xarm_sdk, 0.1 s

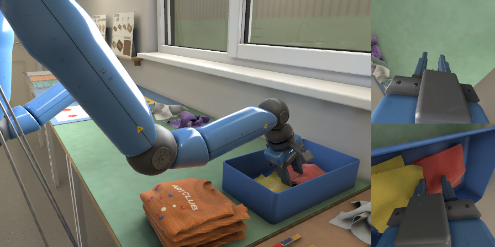R 687 -226 812, 48 0 -88, 88 1 48, 40. L 363 271 847, 34 0 -94, -94 0 -34, 30. Base. Camera 41 -688 1209, 51 80 -32, 84 -54 0
right.set_servo_cartesian([686.6, -226.1, 812.0, 151.5, -0.1, 90.4])
right.set_gripper_position(366)
left.set_servo_cartesian([362.6, 271.4, 846.9, -160.0, 0.3, -90.1])
left.set_gripper_position(275)
base.move(0.0, 0.0, 0.0)

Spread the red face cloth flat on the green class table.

right.set_servo_cartesian([688.2, -225.6, 809.6, 153.6, -0.2, 90.4])
right.set_gripper_position(365)
left.set_servo_cartesian([362.7, 271.3, 847.1, -160.0, 0.3, -90.1])
base.move(0.1, 0.2, 0.0)
